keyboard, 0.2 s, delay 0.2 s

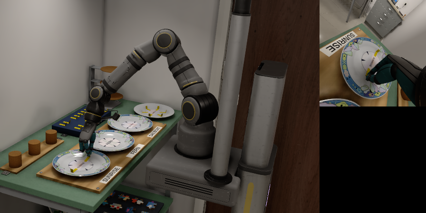R -208 700 1382, 7 99 12, -47 14 -87, 0, tips 13 33 105, 14 43 106, 5 37 58. Base. Camera 731, 3 34 94, 100 -8 0

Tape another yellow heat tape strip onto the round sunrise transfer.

> f1
